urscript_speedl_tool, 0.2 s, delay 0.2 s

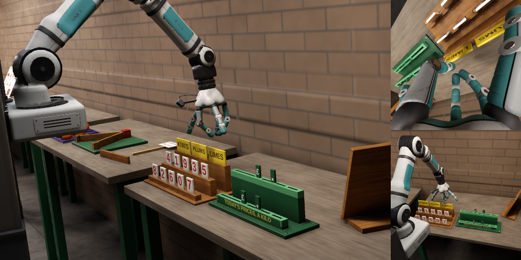R 32 384 1795, 9 99 -10, 85 -2 52, 13, tips 0 -15 145, 110 -36 131, 8 11 145, -8 11 145, -110 -36 131. Base. Camera 585, -2 20 98, 100 9 0

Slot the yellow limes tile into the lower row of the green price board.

speedl(in_tool([0.000, -0.002, 0.013, 0.00, -0.02, -0.01]), a=5)
rq_move(224)
set_thumb([0.000, 0.000, 0.000])
set_index([0.000, 0.000, 0.000])
set_middle([0.000, 0.000, 0.000])
set_ring([0.000, 0.000, 0.000])
set_little([0.000, 0.000, 0.000])
set_base([0.000, 0.000, 0.00])
